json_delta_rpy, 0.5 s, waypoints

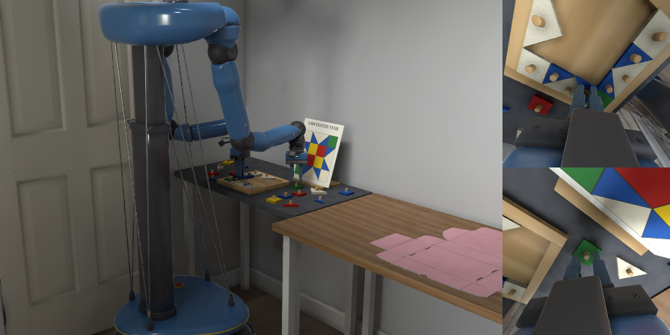R 494 -197 41, 0 0 -100, 71 -71 0, 26. L 357 30 47, 0 0 -100, -93 -36 0, 11. Base. Camera -1365 -2098 810, 62 74 -26, 77 -64 0

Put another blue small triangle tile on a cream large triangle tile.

{"right": {"position": {"x": 0.9, "y": -0.3, "z": -15.4}, "rotation": {"roll": 0.0, "pitch": -0.1, "yaw": 0.0}}, "left": {"position": {"x": -2.4, "y": 5.9, "z": -8.6}, "rotation": {"roll": -0.2, "pitch": 0.1, "yaw": 0.5}, "grip": 0.00}, "base": {"forward": 0.0, "left": 0.1, "turn_left": 0.0}}
